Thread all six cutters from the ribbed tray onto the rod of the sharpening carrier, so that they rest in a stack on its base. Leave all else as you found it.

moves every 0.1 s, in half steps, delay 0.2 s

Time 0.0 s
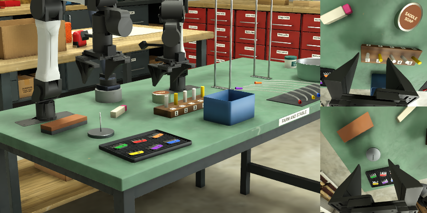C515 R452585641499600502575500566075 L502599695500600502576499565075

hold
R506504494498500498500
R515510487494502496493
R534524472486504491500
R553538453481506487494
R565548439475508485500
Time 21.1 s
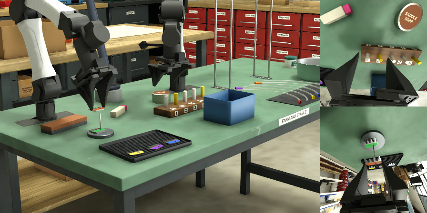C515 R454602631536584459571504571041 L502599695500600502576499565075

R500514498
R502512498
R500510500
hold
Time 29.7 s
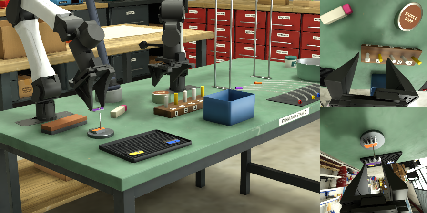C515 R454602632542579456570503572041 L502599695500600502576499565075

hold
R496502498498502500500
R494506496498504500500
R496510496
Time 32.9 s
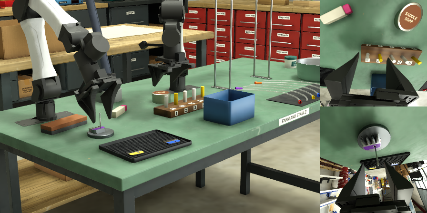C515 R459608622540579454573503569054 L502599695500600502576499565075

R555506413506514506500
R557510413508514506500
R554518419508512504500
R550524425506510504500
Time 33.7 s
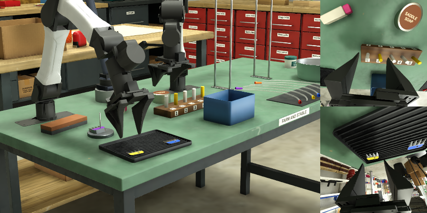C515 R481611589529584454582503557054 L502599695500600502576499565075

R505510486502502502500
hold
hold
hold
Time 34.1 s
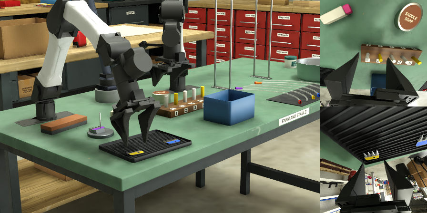C515 R484614584528584454583503556054 L502599695500600502576499565075

R496514496
R494524494500502502500
R494528494
R496526496
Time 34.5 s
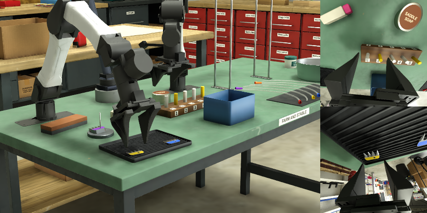C515 R484615584528584454583503556054 L502599695500600502576499565075

R498522498502502500500
R498516500
hold
R498508500
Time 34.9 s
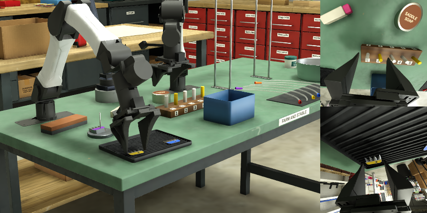C515 R483619583527585454584503555054 L502599695500600502576499565075

R498508500500500502478
hold
hold
hold
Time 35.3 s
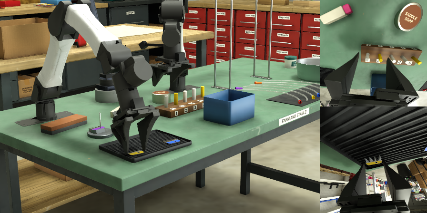C515 R484619583527585454584503555041 L502599695500600502576499565075

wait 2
R496494504
R493478510502500500500
R482458529500496500500
R477438553498492498500
R460432570496490498500
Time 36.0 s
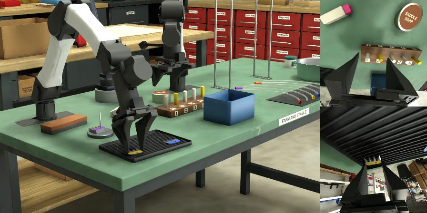C515 R483618584526585455584503555040 L502599695500600502576499565075

R454436578498488498500
R445452585500486500500
R443464589500486500500
R441470595500484500500
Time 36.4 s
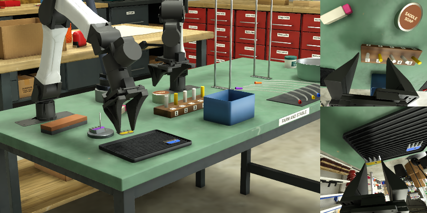C515 R476607596530584455580503560040 L502599695500600502576499565075

R441472597500484500500
R443478591500486500500
R445488585500490500500
R454500572500494500500
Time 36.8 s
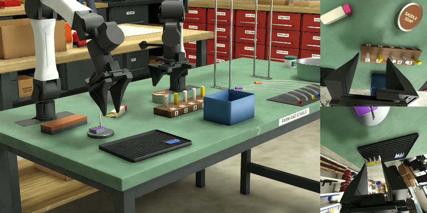C515 R465600614534584459574503567040 L502599695500600502576499565075

R463510558
R476516539
R487516521
R495510510
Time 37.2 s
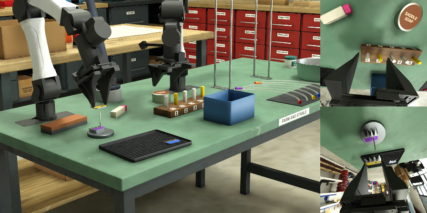C515 R456599628536584460571503571040 L502599695500600502576499565075

hold
hold
hold
R502504498
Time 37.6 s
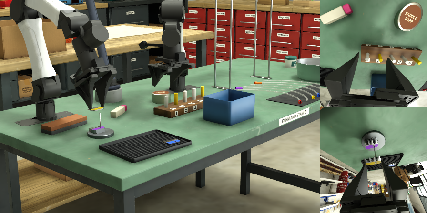C515 R454601631536585461570503571040 L502599695500600502576499565075

R504508498
R504512498
R502516498
R500518500
R500518500
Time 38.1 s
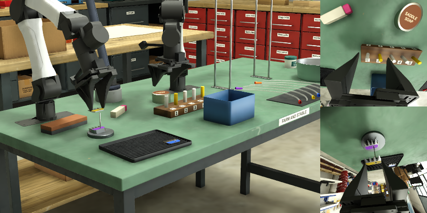C515 R454603631536584460570503571040 L502599695500600502576499565075

hold
hold
R502502500
hold
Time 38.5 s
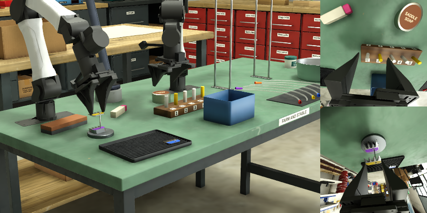C515 R454606631536584461570503571040 L502599695500600502576499565075

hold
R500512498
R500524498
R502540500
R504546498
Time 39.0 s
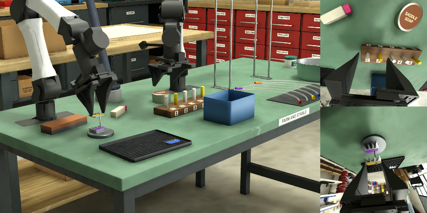C515 R454607631536584460570503571040 L502599695500600502576499565075

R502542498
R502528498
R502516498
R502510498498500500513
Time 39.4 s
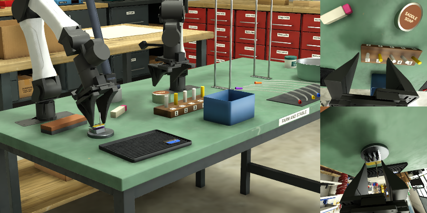C515 R454615631536585461570503571040 L502599695500600502576499565075

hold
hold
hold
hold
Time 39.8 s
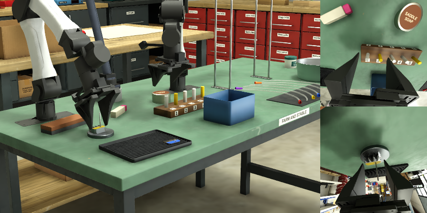C515 R455616631536584460570503571053 L502599695500600502576499565075

hold
R504490498
R512476493
R537462482500502500500
R564458469500504500500
R586470463500506500500
R594488459502506500500
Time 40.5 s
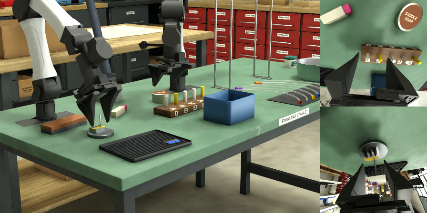C515 R457613629536584460570504571053 L502599695500600502576499565075

R600500457502506500500
R605504454502506500500
R603502455502506502500
R598504459502506502500
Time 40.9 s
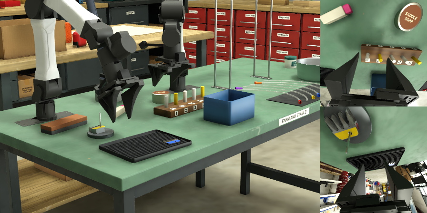C515 R473609622535584459573503569053 L502599695500600502576499565075

R594512463502506502500
R588524467502506502500
R578530470502506502500
R561530475
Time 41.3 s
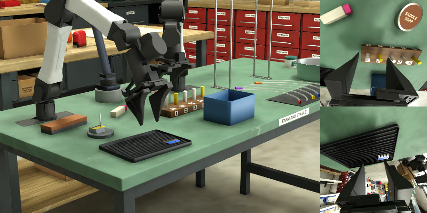C515 R496609612534584458576502565053 L502599695500600502576499565075

R541524484
R525518491500502502500
R512510497
hold
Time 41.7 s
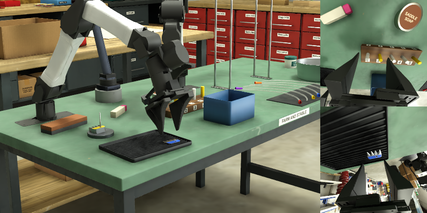C515 R508614607533584457577502563053 L502599695500600502576499565075

hold
hold
R498514498502502500500
R496524494502504500500
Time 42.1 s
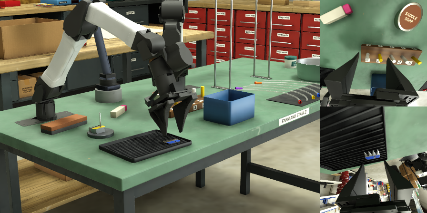C515 R510614607532584457578502563053 L502599695500600502576499565075

R496528498
R496526500
R496522498
R498518498
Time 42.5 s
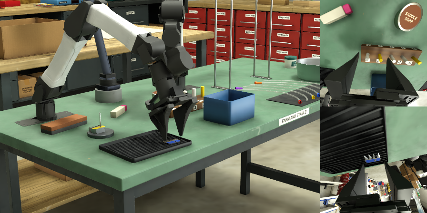C515 R509618606532584457578502562053 L502599695500600502576499565075

hold
R496508498
R496508498502502502478
R498508500
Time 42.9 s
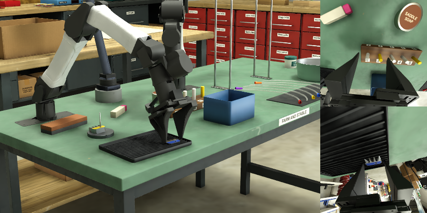C515 R509619606532584457579502562053 L502599695500600502576499565075

hold
R498506500500500502500
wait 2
R492494500
R486478503
R463454514500498500500
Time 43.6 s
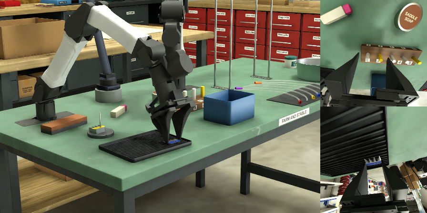C515 R510619606532585457579502562041 L502599695500600502576499565075

R439434525498496498500
R416428534498494498500
R410438537498494498500
R402456543498492500500
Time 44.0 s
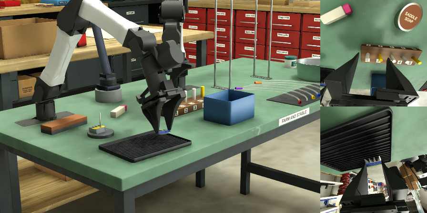C515 R501611610532585458578502563041 L502599695500600502576499565075

R399474547500492500500
R395480550500490500500
R399480549500492500500
R401482549498492500500
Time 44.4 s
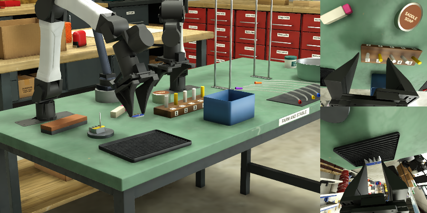C515 R482603618534584459575502567041 L502599695500600502576499565075

R407486547498494500500
R416498540
R432508530500498500500
R453516521
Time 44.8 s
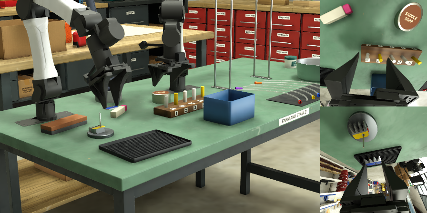C515 R465600626536584459572503570041 L502599695500600502576499565075

R473516515
R488510505
hold
hold
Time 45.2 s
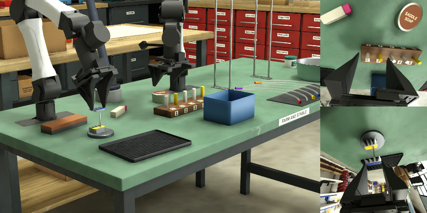C515 R454602631536584460571503570041 L502599695500600502576499565075

R502498500
R502500500
R500504498
R500508498
R502514500
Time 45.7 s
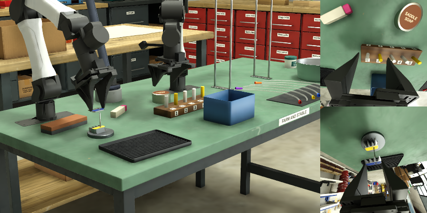C515 R454603631536584460571503570041 L502599695500600502576499565075

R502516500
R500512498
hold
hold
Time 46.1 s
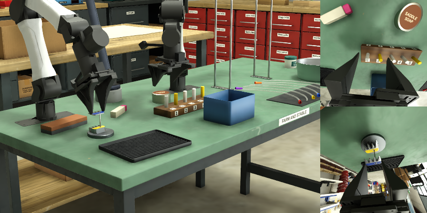C515 R454605631536584460571503570041 L502599695500600502576499565075

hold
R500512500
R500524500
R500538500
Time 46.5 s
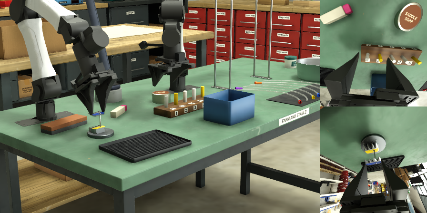C515 R454606631536584460571503570041 L502599695500600502576499565075

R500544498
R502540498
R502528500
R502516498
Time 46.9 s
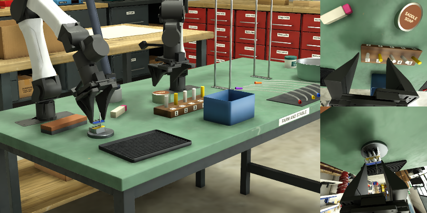C515 R454613631536584460571503570041 L502599695500600502576499565075

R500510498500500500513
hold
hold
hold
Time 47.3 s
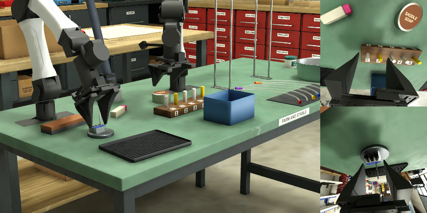C515 R454615631536584460571503570052 L502599695500600502576499565075

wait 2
R500496502
R500484502500500500508
R498460500
R500438498500500498507
R502424498
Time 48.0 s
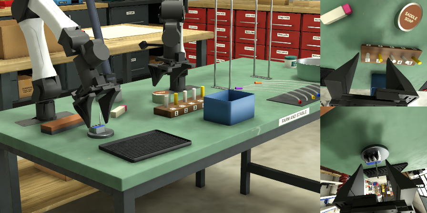C515 R454614631536584460571503570062 L502599695500600502576499565075

R500424498500500500505
R498432500
R498442502
R498458500
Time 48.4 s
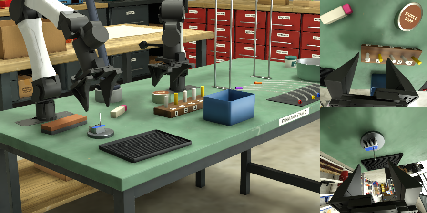C515 R454600631536584460571503570073 L502599695500600502576499565075

R498470498
hold
hold
hold
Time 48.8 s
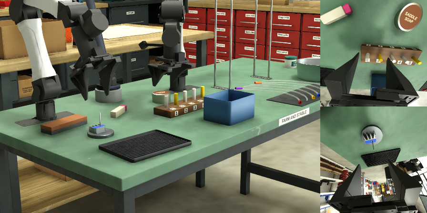C515 R454594631536585461571502570073 L502599695500600502576499565075

hold
hold
hold
hold
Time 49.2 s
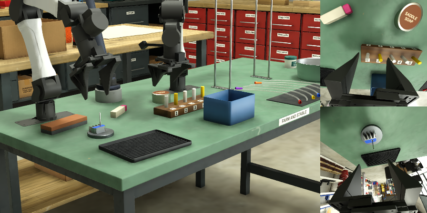C515 R454593631536584461571503570073 L502599695500600502576499565075

hold
hold
hold
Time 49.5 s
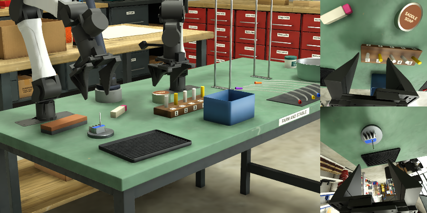C515 R454593631536584461571503570073 L502599695500600502576499565075

hold
hold
hold
hold
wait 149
done
